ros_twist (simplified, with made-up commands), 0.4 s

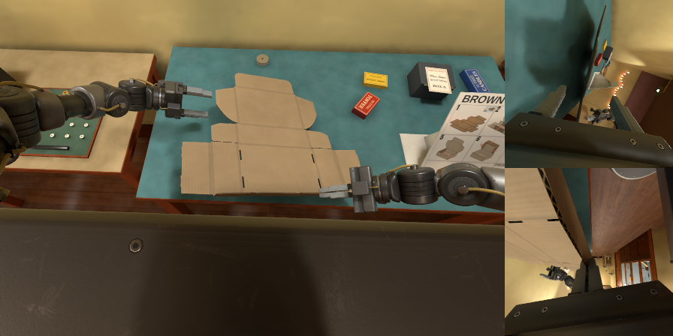R 317 -184 122, 5 85 -52, -98 -6 -20, 2. L 593 165 127, 12 -94 -31, 12 -29 95, 81. Base. Camera 109 2 746, 40 1 -92, 3 -100 0

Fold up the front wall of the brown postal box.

right_twist: {linear: {x: 0.000, y: 0.000, z: 0.000}, angular: {x: 0.00, y: 0.00, z: 0.00}}
right_gripper: {position: 0.000}
left_twist: {linear: {x: 0.017, y: -0.141, z: -0.046}, angular: {x: 0.00, y: 0.00, z: 0.00}}
left_gripper: {position: 0.062}
cmd_vel: {linear: {x: 0.000, y: 0.000}, angular: {z: 0.000}}
